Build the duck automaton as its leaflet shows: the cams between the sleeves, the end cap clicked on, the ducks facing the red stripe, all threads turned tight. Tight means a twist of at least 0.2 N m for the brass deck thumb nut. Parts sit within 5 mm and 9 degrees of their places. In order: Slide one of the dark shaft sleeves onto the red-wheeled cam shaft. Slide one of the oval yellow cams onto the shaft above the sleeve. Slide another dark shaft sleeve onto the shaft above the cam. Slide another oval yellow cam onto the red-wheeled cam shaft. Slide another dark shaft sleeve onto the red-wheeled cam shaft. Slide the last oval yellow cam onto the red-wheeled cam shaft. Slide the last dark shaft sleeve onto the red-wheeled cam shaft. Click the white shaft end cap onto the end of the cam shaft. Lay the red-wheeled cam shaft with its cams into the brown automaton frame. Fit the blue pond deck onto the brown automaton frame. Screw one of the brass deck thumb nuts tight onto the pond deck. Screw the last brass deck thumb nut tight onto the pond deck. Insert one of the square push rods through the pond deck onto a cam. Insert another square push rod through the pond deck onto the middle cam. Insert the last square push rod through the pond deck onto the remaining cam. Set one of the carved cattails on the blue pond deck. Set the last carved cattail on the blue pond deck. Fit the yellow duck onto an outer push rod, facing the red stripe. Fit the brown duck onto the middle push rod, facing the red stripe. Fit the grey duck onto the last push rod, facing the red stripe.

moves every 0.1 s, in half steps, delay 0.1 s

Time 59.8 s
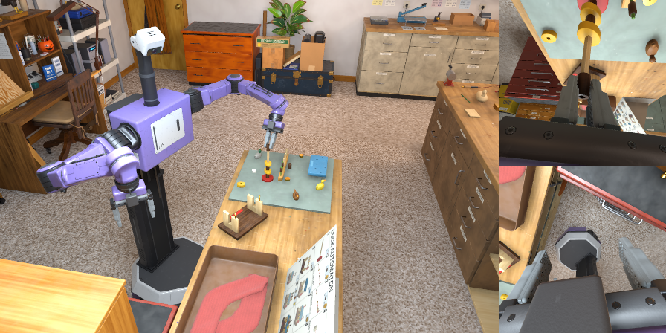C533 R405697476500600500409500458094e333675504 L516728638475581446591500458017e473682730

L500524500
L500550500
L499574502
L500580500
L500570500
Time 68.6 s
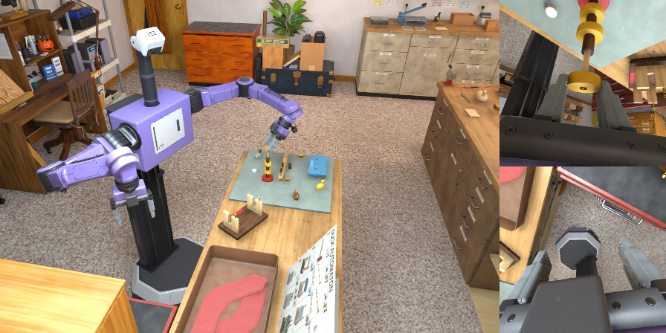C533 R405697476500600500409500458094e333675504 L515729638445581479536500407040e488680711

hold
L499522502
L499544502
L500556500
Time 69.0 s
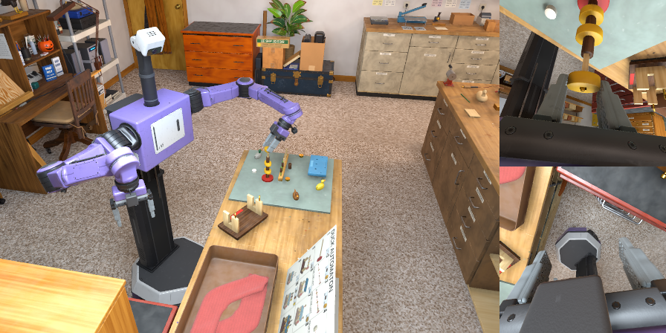C533 R405697476500600500409500458094e333675504 L515732638445581479536501407040e488680711

L500548500
L500530500
L500514500
hold
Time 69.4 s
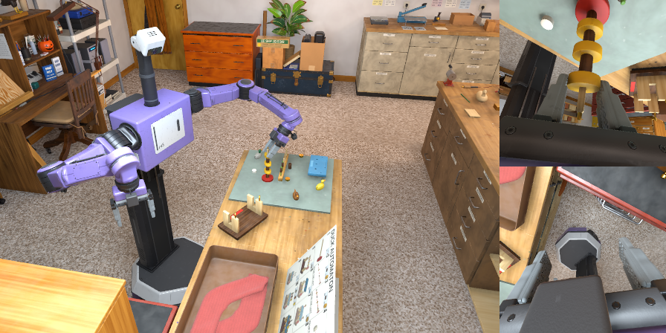C533 R405697476500600500409500458094e333675504 L515738638445581479536500407040e488682711

hold
hold
L500500500500500500515
hold
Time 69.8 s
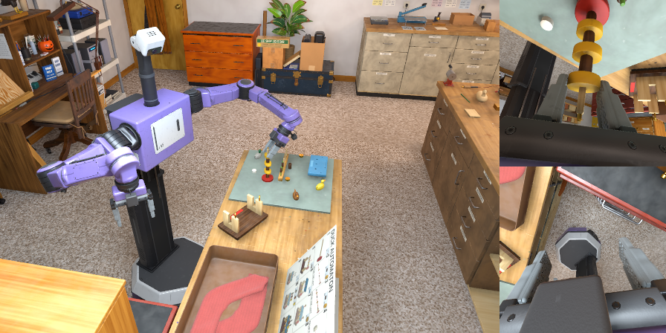C533 R405697476500600500409500458094e333675504 L515738638445581479536500407054e488682711

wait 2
L502498501
L512482507
L528464513
L547464527502508494500e508494486
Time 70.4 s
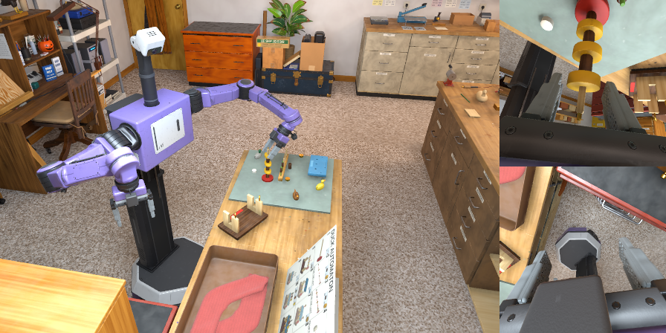C533 R405697476500600500409500458094e333675504 L516737639445581479536500407055e488681710

L560480540505516486500
L561512545505526479500
L555534546507532473500
L548548543507536470500
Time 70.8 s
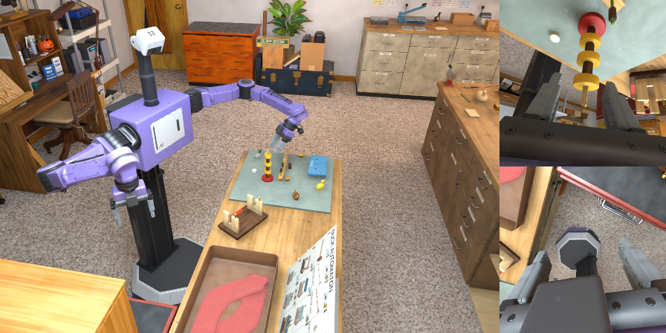C533 R405697476500600500409500458094e333675504 L525735645450585486527500404055e490681707

L542548541507538468480
L540548537504538468500
L538544536502536467500
L538544533499536467500
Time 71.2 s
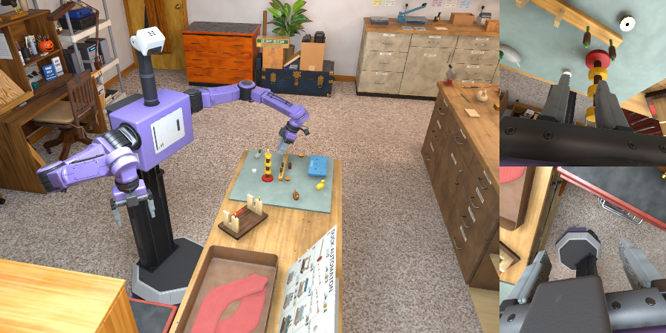C533 R405697476500600500409500458094e333675504 L533743652464593498506500400035e489683708

L539544534498536466500
L541544533497536468500
L542546534495536466500
L544550535495536469500
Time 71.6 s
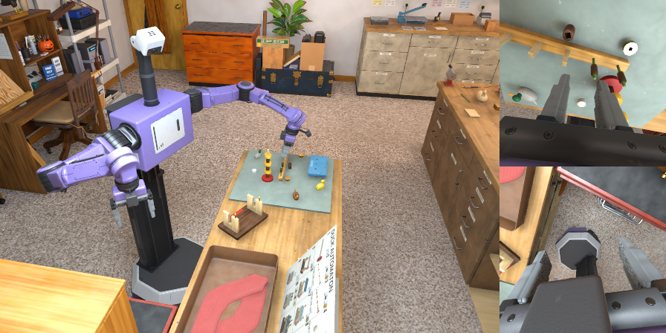C533 R405697476500600500409500458094e333675504 L539750657482598502484500401035e487686713

L542552534494532471500
L534552525494526478500
L522550517495516486500
L511536508498508493500e492516507
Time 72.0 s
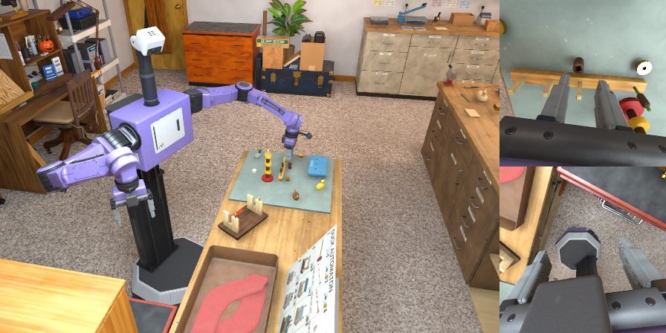C533 R405697476500600500409500458094e333675504 L546759663498600501467500406035e485688716

hold
hold
hold
L500498500
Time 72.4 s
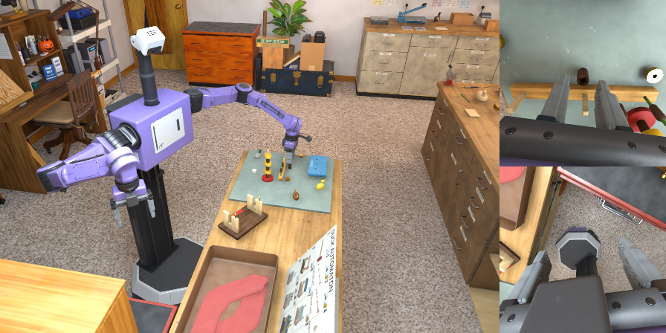C533 R405697476500600500409500458094e333675504 L547763663500600500465500406035e484690716

hold
L500512500
L498534499
L498550499
L500552500
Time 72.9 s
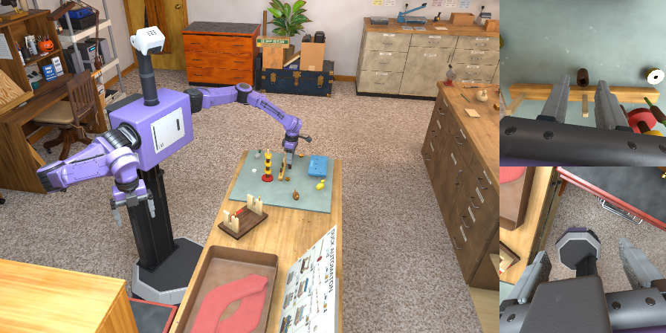C533 R405697476500600500409500458094e333675504 L547766663500600500465500406035e485691715

L499540502
L499522502
hold
L500502500
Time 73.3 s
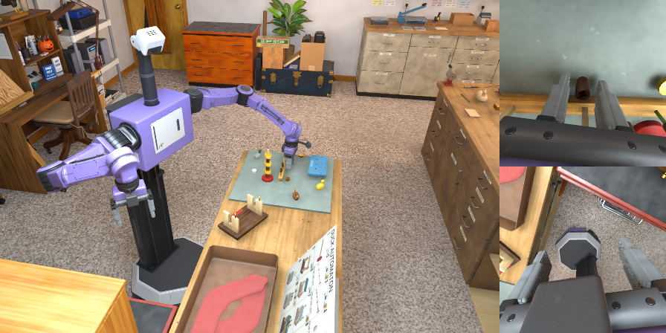C533 R405697476500600500409500458094e333675504 L547772663500600500465500406035e485692715

L500500500500500500465
hold
hold
hold
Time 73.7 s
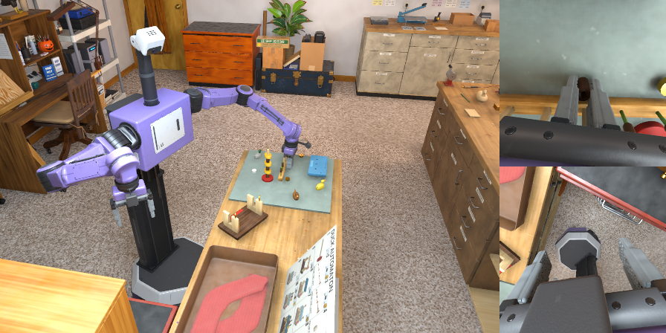C533 R405697476500600500409500458094e333675504 L547772663500600500465500406017e485692714

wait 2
L500480500
L498458499500498500500
L494430495500496500500
L487410490500492500500
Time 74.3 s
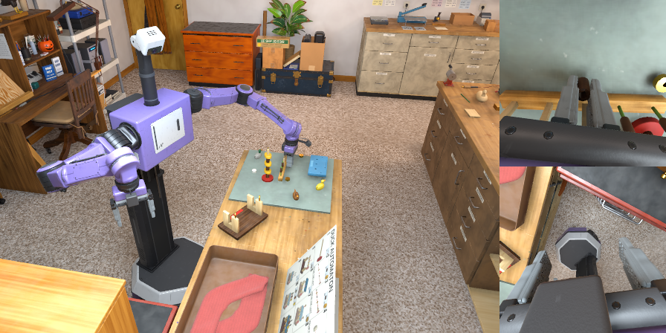C533 R405697476500600500409500458094e333675504 L547766663500600500466500406017e485690716

L476394482500486500500
L464386471500482500500e489476519
L450390460500480500500
L439394452500480500500
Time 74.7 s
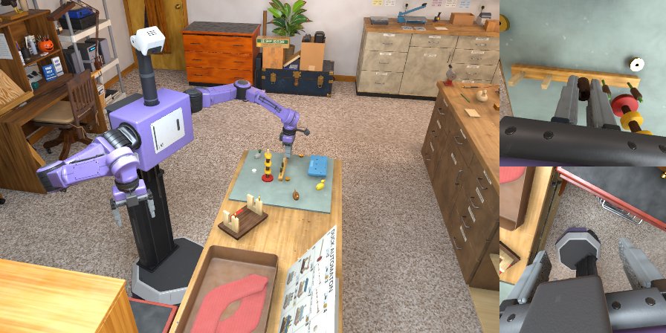C533 R405697476500600500409500458094e333675504 L541748659501600500474500403017e483686719

L429402445502478501500
L424408438500478503500
L424414438500478503500
L427420441500480503500
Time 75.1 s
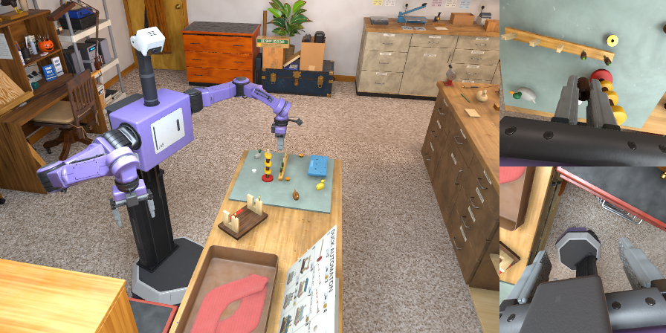C533 R405697476500600500409500458094e333675504 L529732649501600500487500401017e483681719

L435432450502484501500
L445444457502488501500
L456458465
L466472472499496502500
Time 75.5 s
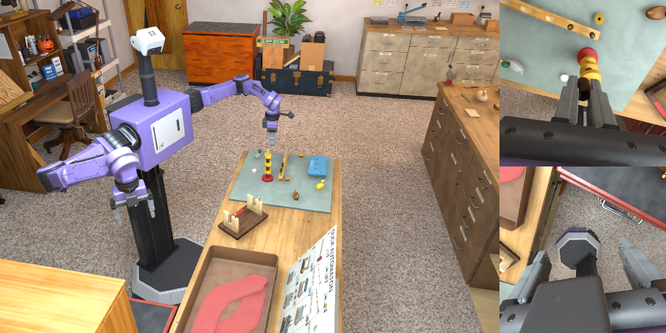C533 R405697476500600500409500458094e333675504 L519721641501600501495501400017e484677717

L478494483
L487514490
L495518496500498500500
hold
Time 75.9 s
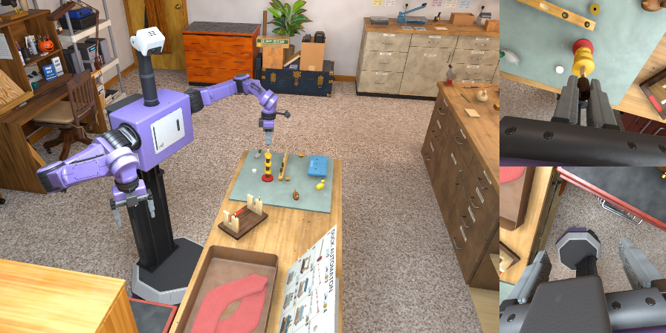C533 R405697476500600500409500458094e333675504 L516722639500600500496500400017e485677716

hold
hold
hold
L500510500
L500520500
